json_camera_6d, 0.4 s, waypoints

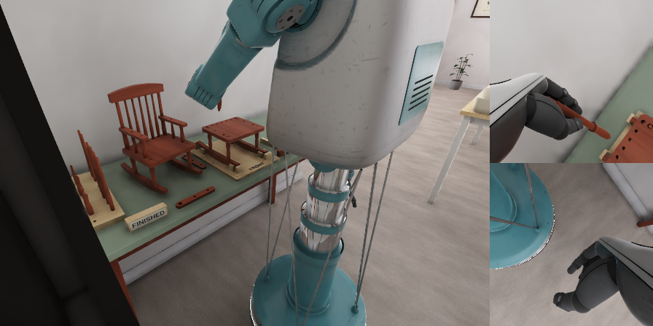R 450 187 1136, 50 87 -2, -56 34 76, 24, tips 15 19 124, 16 74 126, 6 43 74. L -95 -334 1043, -13 79 60, 47 58 -67, 1, tips 15 -39 123, 24 -58 125, 6 -51 125. Base. Camera 1260, 0 -87 -49
{"right": {"position": [0.450, 0.187, 1.136], "rotation": [-0.664, 0.364, -0.652, -0.558, 0.338, 0.757], "gripper": 0.024, "thumb": [0.015, 0.019, 0.124], "index": [0.016, 0.074, 0.126], "middle": [0.006, 0.043, 0.074]}, "left": {"position": [-0.095, -0.334, 1.043], "rotation": [0.876, -0.194, 0.442, 0.466, 0.578, -0.669], "gripper": 0.001, "thumb": [0.015, -0.039, 0.123], "index": [0.024, -0.058, 0.125], "middle": [0.006, -0.051, 0.125]}, "base": [0.000, 0.000, 0.000]}

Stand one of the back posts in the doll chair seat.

{"right": {"position": [0.450, 0.187, 1.136], "rotation": [-0.665, 0.364, -0.652, -0.558, 0.338, 0.758], "gripper": 0.025, "thumb": [0.015, 0.019, 0.125], "index": [0.016, 0.074, 0.126], "middle": [0.006, 0.043, 0.075]}, "left": {"position": [-0.035, -0.329, 1.097], "rotation": [0.876, -0.197, 0.439, 0.465, 0.583, -0.667], "gripper": 0.000, "thumb": [0.016, -0.046, 0.121], "index": [0.023, -0.050, 0.122], "middle": [0.006, -0.051, 0.125]}, "base": [0.000, 0.000, 0.000]}
